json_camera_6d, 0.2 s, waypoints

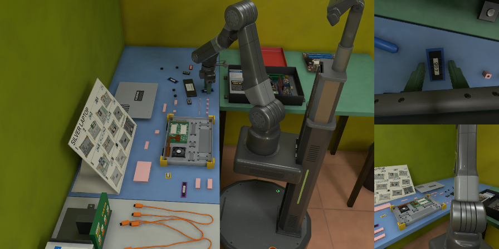R 107 -186 1981, -1 76 65, 22 63 -74, 41. Base. Camera 1151, 0 -76 -65
{"arm": {"position": [0.107, -0.186, 1.981], "rotation": [0.976, -0.135, 0.170, 0.217, 0.632, -0.744], "gripper": 0.041}, "base": [0.000, 0.000, 0.000]}

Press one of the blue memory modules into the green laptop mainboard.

{"arm": {"position": [0.107, -0.185, 1.982], "rotation": [0.978, -0.136, 0.158, 0.209, 0.631, -0.747], "gripper": 0.001}, "base": [0.000, 0.000, 0.000]}
